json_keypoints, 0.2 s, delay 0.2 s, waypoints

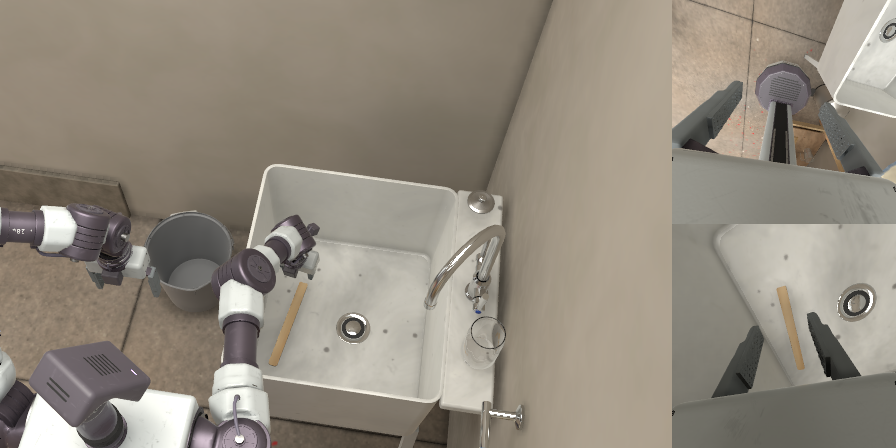R 663 -202 161, 18 -3 -98, -17 -99 0, 58. L 395 95 523, 0 0 -100, 0 -100 0, 104. Camera -262 -376 2008, 50 5 -86, 14 -99 3
{"right": {"points": [641.8, -197.9, 278.7, 669.6, -163.5, 160.5, 656.4, -240.3, 160.8]}, "left": {"points": [395.2, 94.7, 642.7, 394.9, 32.8, 522.6, 394.8, 156.8, 522.7]}}

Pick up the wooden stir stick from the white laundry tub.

{"right": {"points": [641.6, -197.7, 237.3, 669.3, -163.3, 119.1, 656.2, -240.1, 119.4]}, "left": {"points": [394.9, 94.5, 600.4, 394.8, 32.7, 480.3, 394.6, 156.7, 480.5]}}
